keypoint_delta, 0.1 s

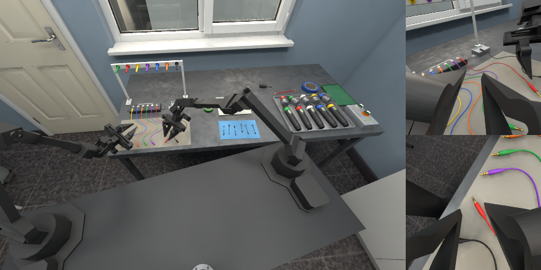R -190 706 508, -40 80 -45, -73 1 68, 31. L -351 628 514, 46 24 86, 75 40 -52, 22. Camera 1497, 0 81 59, 100 0 0

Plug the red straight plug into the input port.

R497515501491498504501497495 L500500500497498502503502498
